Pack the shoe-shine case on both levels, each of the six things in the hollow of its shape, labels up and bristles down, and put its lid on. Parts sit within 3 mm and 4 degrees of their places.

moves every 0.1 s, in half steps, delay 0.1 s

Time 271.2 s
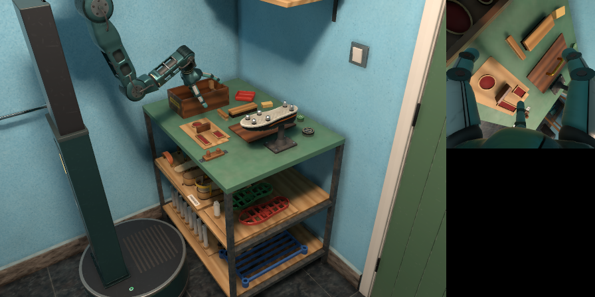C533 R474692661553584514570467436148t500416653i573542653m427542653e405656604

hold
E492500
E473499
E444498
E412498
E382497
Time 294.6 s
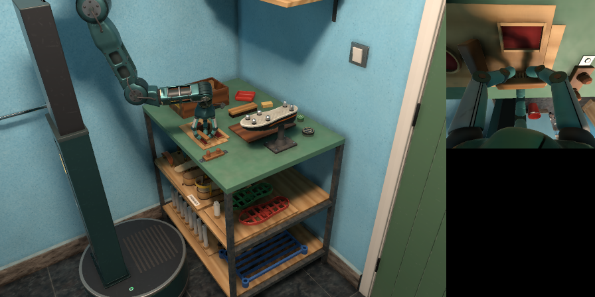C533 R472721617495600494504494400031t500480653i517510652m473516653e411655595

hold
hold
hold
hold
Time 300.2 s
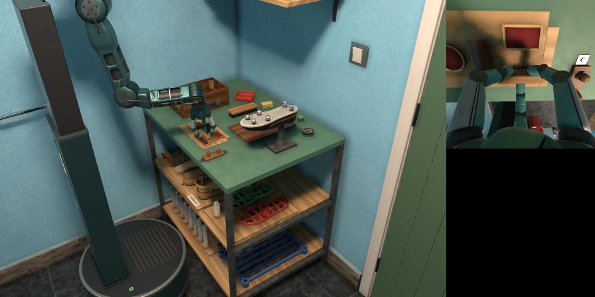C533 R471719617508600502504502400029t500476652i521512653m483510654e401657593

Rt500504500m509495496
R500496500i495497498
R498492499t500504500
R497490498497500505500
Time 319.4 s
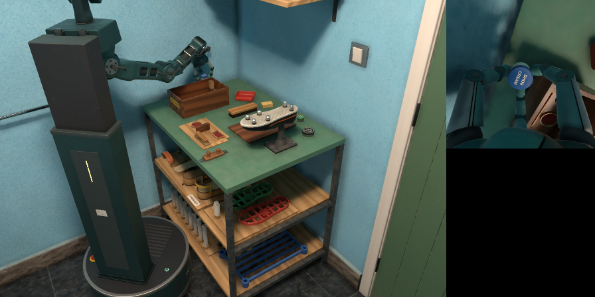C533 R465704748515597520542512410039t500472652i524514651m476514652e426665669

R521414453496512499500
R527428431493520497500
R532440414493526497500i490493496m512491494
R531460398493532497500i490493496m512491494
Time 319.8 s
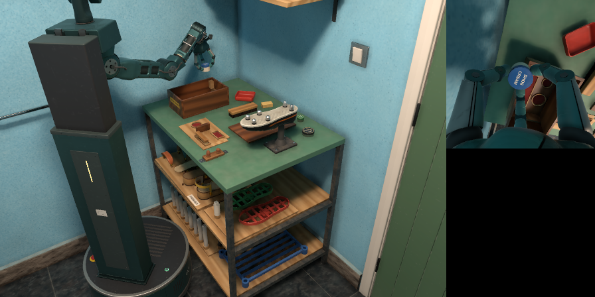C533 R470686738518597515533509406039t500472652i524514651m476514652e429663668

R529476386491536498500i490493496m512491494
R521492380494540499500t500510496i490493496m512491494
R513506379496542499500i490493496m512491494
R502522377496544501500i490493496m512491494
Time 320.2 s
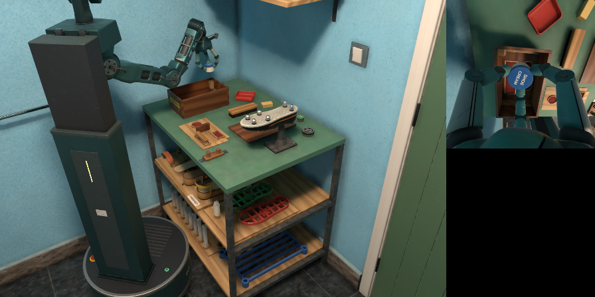C533 R476679715523597507508505400039t500472652i524514651m476514652e432671660

R495534381496546501500i490493496m512491494
R485546383498546502500i490493496m512491494
R478552386500544502500i490493496m512491494
R470558390500542502500i490493496m512491494
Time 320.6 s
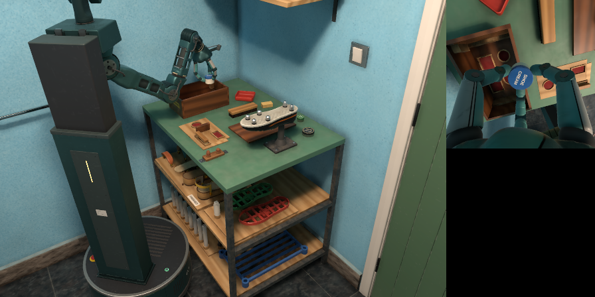C533 R475685689523597499476504403039t500472652i524514651m476514652e430685649

R463560393502540502500i490493496m512491494
R458560398502538502500i490493496m512491494
R455556405502536502500i490493496m512491494
R458548421500530500500i490493496m512491494
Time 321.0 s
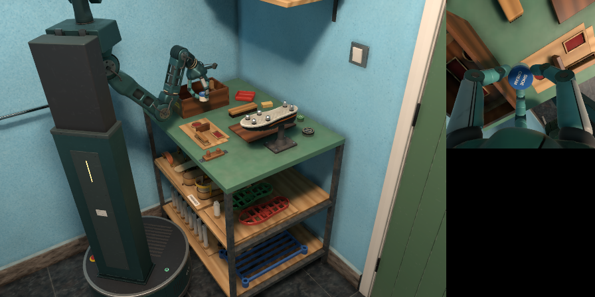C533 R468698666521598495448507415039t500472652i524514651m476514652e420700635

R465540436500524500500i490493496m512491494
R475528454500516500500i490493496m512491494
R482518471500510500500i490493496m512491494
R491508485i490493496m512491494
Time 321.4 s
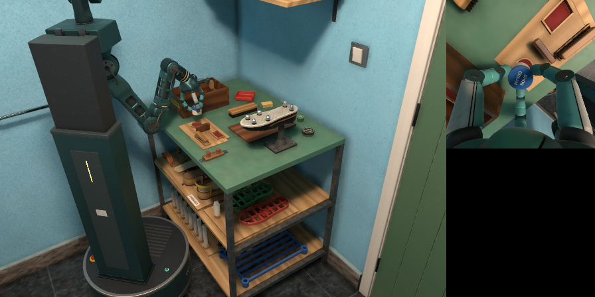C533 R460706652520598493434508425039t500472652i524514651m476514652e409708625

Ri490493496m512491494
Ri490493496m512491494
R500500502i490493496m512491494
Ri490493496m512491494
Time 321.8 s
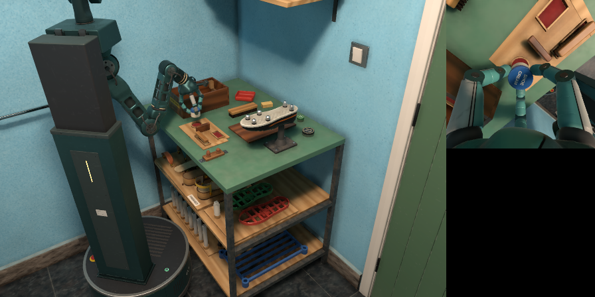C533 R459707650520598492432508427039t500472652i524514651m476514652e408709624

Ri490493496m512491494
Ri490493496m512491494
Ri490493496m512491494
Ri490493496m512490494
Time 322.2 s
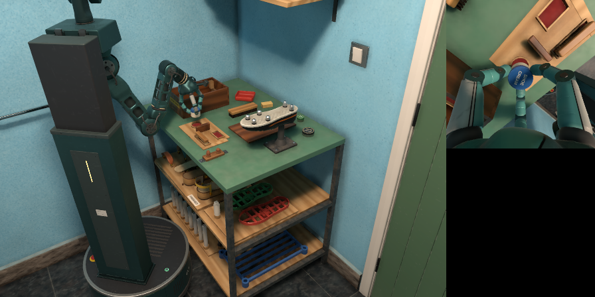C533 R459707650520598492432508427039t500472652i524514651m476514652e408709624

Ri490493496m512490494
Ri490493496m512490495
Ri490493496m512490495
R500500500i490493496m512490494
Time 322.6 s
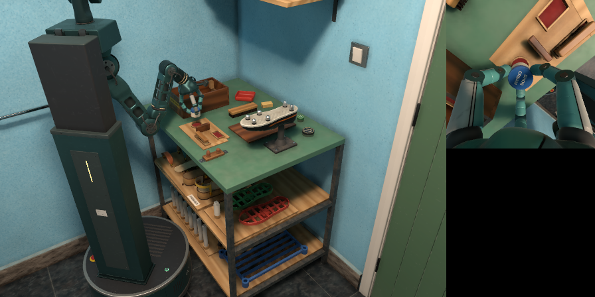C533 R459707650520598492432508427039t500472652i524514651m476514652e408709624

R500508500i490493496m512490494
R500518498502502502500i490493496m512490494
R499532496i490493496m512490494
R499542496502500500500i491493496m512490494
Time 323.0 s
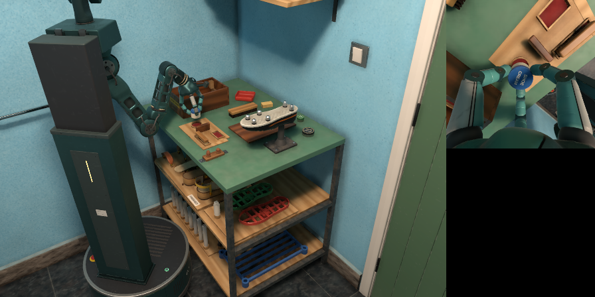C533 R459709650520598493432508427039t500472652i524514651m476514652e406710623

R500540498502500500500i491492496m512490494
R500534500502500500500i491492496m512490494
R500526500502500500500i491492496m512490494
R500518500i491492496m512490494
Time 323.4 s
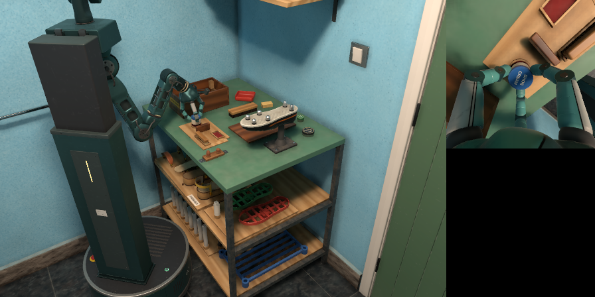C533 R459717650519598494432509427039t500472652i524514651m476514652e400713618

R500510500i491492496m512490494
R500508500i491492496m512490494
Ri491492496m512490494
Ri491492496m512490494
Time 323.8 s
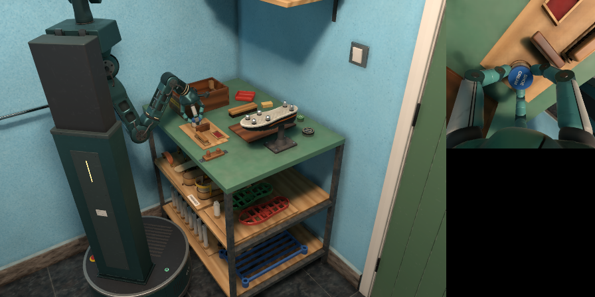C533 R459720650519598494432509427039t500472652i524514651m476514652e397713617

Ri491492496m512490494
Ri491492496m512490494
Ri491492496m512490494
Ri491492496m512490494
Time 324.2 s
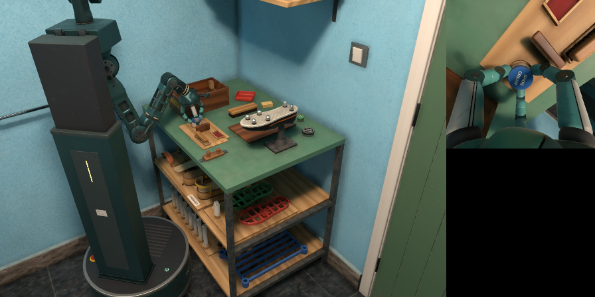C533 R459720650519598494432509427039t500472652i524514651m476514652e397713617

Ri491492496m511490494
Ri491492496m511490494
Rt500494500i504502500m496502500
Rt500495499i503502499
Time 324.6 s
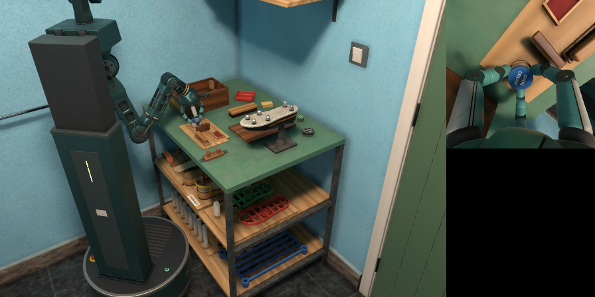C533 R459720650519598494432509427039t500472652i524514651m476514652e397713617

Rm497502499
Rt500493500i504502500m496502500
Rt500495501i506503501m495503500
Rt500497501m496502501
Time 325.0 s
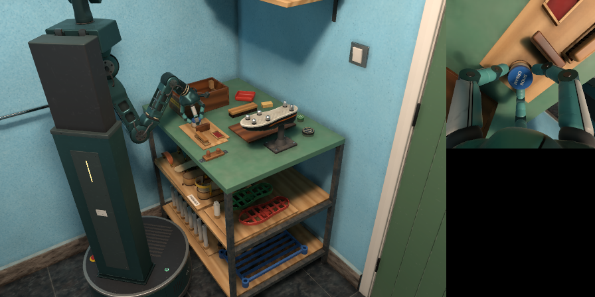C533 R459720650519598494432509427048t500466651i527516651m472516651e397713617

Ri503502501
Rt500500501
hold
hold
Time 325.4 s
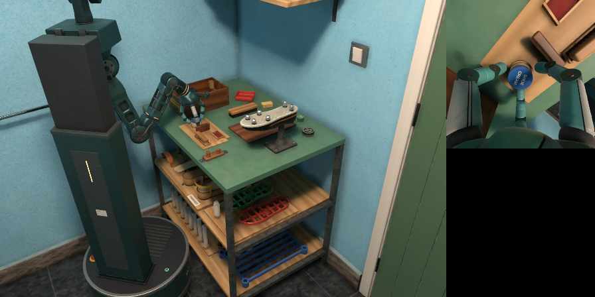C533 R459720650519598494432509427057t500463652i532519652m468518652e397713617

hold
R498492500t500497500i502501501m497502501
R496482501t500491500i507504501m492505501
R495464505500498498500t500490500i509505500m491505500
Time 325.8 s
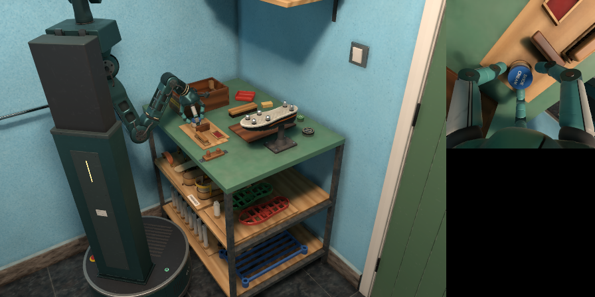C533 R459720650520598494432509427058t500462653i533519652m468519652e398713617

R494446513502494498500
R499428529505486493500
R506414544508476486500
R514410560510464478500
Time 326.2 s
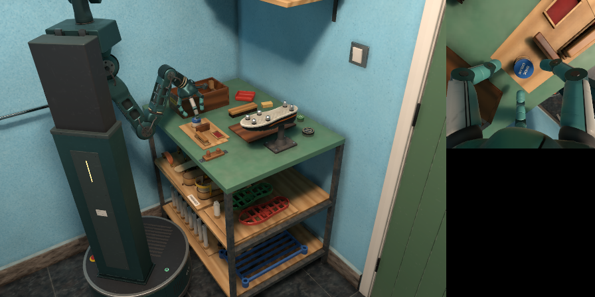C533 R459709653523597497436513424077t500453653i541524652m460523652e405711622

R517412576510454469500
R515420587513448465500
R510432592515446462500
R500448596521446459500
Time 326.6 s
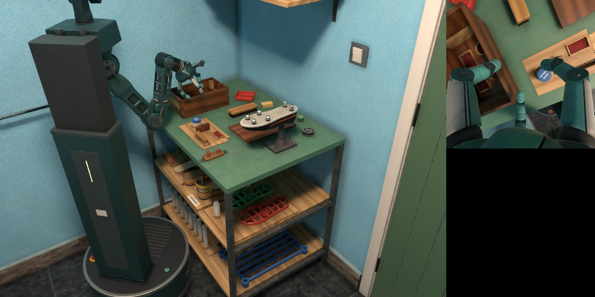C533 R462690669541590515467530410078t500453653i541524652m459524652e414705631

R494464597525450460500
R488480586526458464500
R488494572527466470500
R490502551522476479500
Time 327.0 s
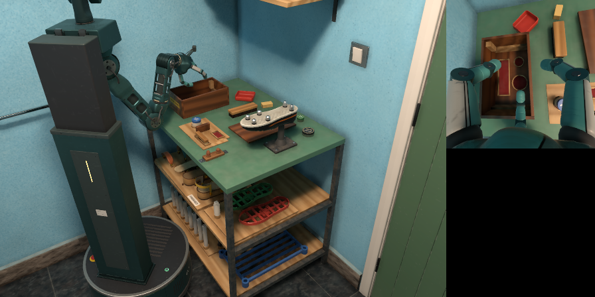C533 R461681690553572545511547412078t500453653i541524652m459524652e410707630

R494506532516486487500
R497504515
hold
hold
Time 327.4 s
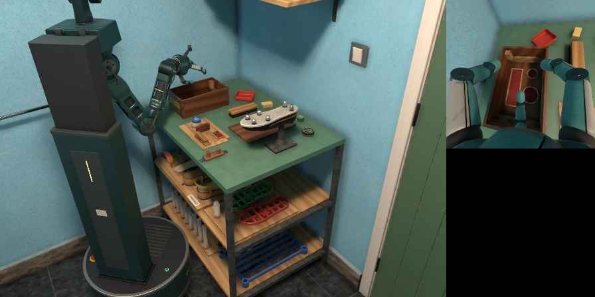C533 R460681698554560559527554420078t500453653i541524652m459524652e404710626

hold
hold
hold
R500502500
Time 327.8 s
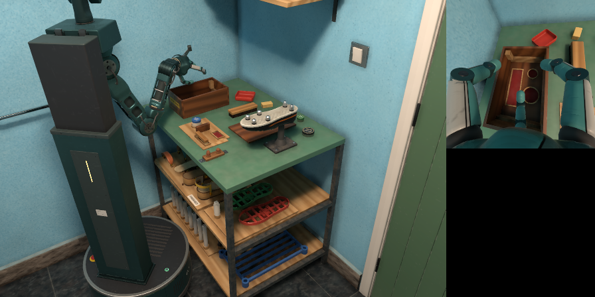C533 R460681698554560559527554420078t500453653i541524652m459524652e404710626

hold
hold
hold
B499500502
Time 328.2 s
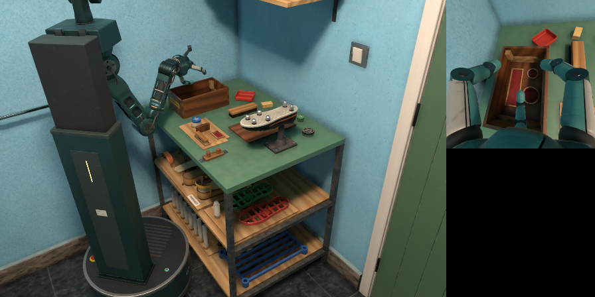C533 R460681698554560559527554420078t500453653i541524652m459524652e404710626

B495500507
B489500515
B483500522
B478499529
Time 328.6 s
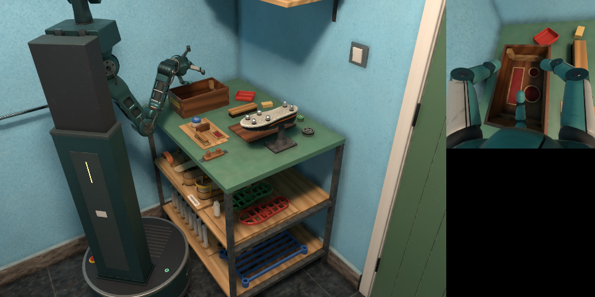C533 R457681698553560560528554421078t500453653i541524652m459524652e403710624

R497498496 B473499537
B467499543
R498500500 B462498549
R500498498502498500500 B458498556
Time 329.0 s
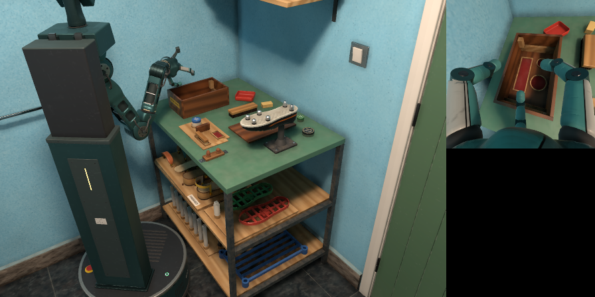C533 R443681695546560565536554424078t500453653i541524652m459524652e396710616

B454497561
R500500498 B450497565
B446497570
B443496574
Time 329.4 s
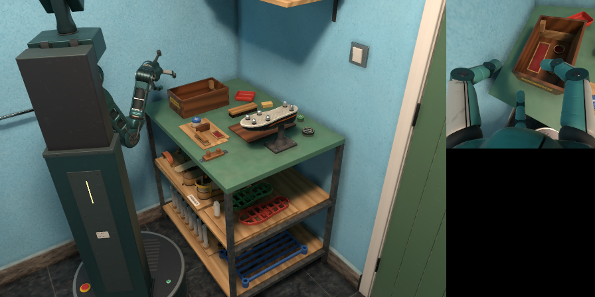C533 R419681686533559573550555433078t500453653i541524652m459524652e388710599

R500498498 B441496579
B439495580
B438495582
B437495583
